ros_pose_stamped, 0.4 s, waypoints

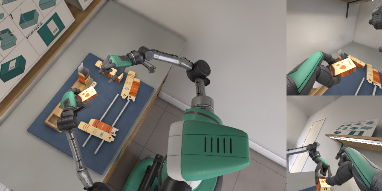R 530 -161 1222, 34 73 -60, 52 39 76, 43, tips 15 4 124, 15 79 111, 6 44 75, -10 40 66, -22 39 59. L 601 -82 1095, -21 -58 -78, -86 49 -13, 37, tips 16 -21 124, 23 -73 126, 6 -73 125, -10 -43 56, -22 -42 51. Base. Camera 274 420 2336, 6 -47 -88, -90 -41 16
right_pose: {position: {x: 0.5305, y: -0.1608, z: 1.2222}, orientation: {x: 0.325, y: 0.832, z: 0.449, w: 0.027}}
right_gripper: {position: 0.0426}
right_thumb: {thumb_x: 0.0153, thumb_y: 0.0039, thumb_z: 0.1245}
right_index: {index_x: 0.0154, index_y: 0.0792, index_z: 0.1106}
right_middle: {middle_x: 0.0060, middle_y: 0.0437, middle_z: 0.0747}
right_ring: {ring_x: -0.0099, ring_y: 0.0402, ring_z: 0.0658}
right_little: {little_x: -0.0215, little_y: 0.0392, little_z: 0.0595}
left_pose: {position: {x: 0.6010, y: -0.0821, z: 1.0954}, orientation: {x: 0.456, y: -0.827, z: 0.215, w: 0.248}}
left_gripper: {position: 0.0373}
left_thumb: {thumb_x: 0.0155, thumb_y: -0.0211, thumb_z: 0.1243}
left_index: {index_x: 0.0235, index_y: -0.0735, index_z: 0.1256}
left_middle: {middle_x: 0.0063, middle_y: -0.0732, middle_z: 0.1251}
left_ring: {ring_x: -0.0102, ring_y: -0.0432, ring_z: 0.0560}
left_little: {little_x: -0.0219, little_y: -0.0416, little_z: 0.0511}
base: {forward: 0.0000, left: 0.0000, turn_left: 0.000}

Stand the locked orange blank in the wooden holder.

right_pose: {position: {x: 0.5267, y: -0.2301, z: 1.1815}, orientation: {x: 0.406, y: 0.837, z: 0.366, w: 0.003}}
right_gripper: {position: 0.0214}
right_thumb: {thumb_x: 0.0168, thumb_y: 0.0223, thumb_z: 0.1187}
right_index: {index_x: 0.0176, index_y: 0.0687, index_z: 0.1046}
right_middle: {middle_x: 0.0060, middle_y: 0.0437, middle_z: 0.0717}
right_ring: {ring_x: -0.0099, ring_y: 0.0402, ring_z: 0.0638}
right_little: {little_x: -0.0205, little_y: 0.0392, little_z: 0.0575}
left_pose: {position: {x: 0.6286, y: -0.1182, z: 1.0618}, orientation: {x: 0.384, y: -0.903, z: 0.192, w: 0.025}}
left_gripper: {position: 0.0222}
left_thumb: {thumb_x: 0.0163, thumb_y: -0.0360, thumb_z: 0.1213}
left_index: {index_x: 0.0234, index_y: -0.0663, index_z: 0.1243}
left_middle: {middle_x: 0.0062, middle_y: -0.0654, middle_z: 0.1232}
left_ring: {ring_x: -0.0107, ring_y: -0.0428, ring_z: 0.0556}
left_little: {little_x: -0.0215, little_y: -0.0416, little_z: 0.0512}
base: {forward: 0.0000, left: -0.0001, turn_left: 0.000}
